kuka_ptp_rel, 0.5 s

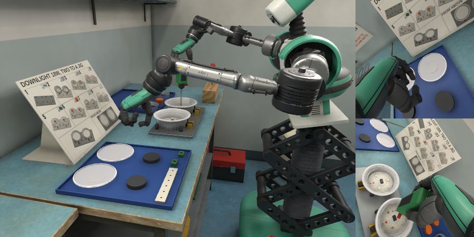R joints 114 33 -82 100 84 -69 30, 544 12 1001, -1 1 -100, 76 65 0, 35, tips 15 22 124, 20 72 125, 4 72 126, -13 69 122, -28 68 109. L joints 87 80 -67 93 72 -64 26, 583 466 905, 0 0 -100, -98 -19 0, 5, tips 17 -33 106, 18 -61 108, 7 -44 74, -10 -40 66, -21 -39 60. Torso joints 163. Base. Camera 279 1169 1229, 22 -91 -36, -97 -24 0

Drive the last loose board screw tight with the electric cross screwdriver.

R: PTP_REL {A1 -0.30, A2 0.40, A3 -0.20, A4 1.68, A5 -0.77, A6 0.20, A7 1.37}
R: GRIP(20.3)
L: PTP_REL {A1 0.01, A2 0.04, A3 0.02, A4 0.06, A5 0.00, A6 -0.02, A7 0.02}
L: GRIP(5.4)
